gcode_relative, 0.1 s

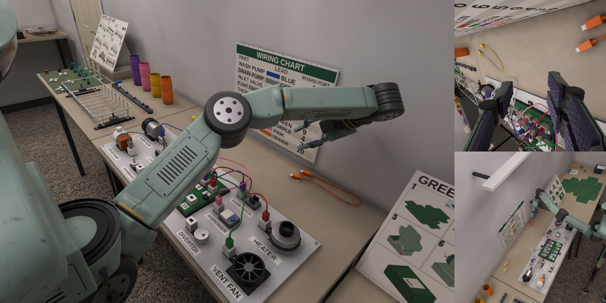R 858 25 1042, 0 71 -70, -14 -70 -70, 43. Base. Camera 223 -317 1450, 56 60 -57, 74 -67 3

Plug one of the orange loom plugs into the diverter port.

G91 G1 X1.5 Y-0.9 Z-4.5 A-0.4 B3.0 C-2.9 S43.3
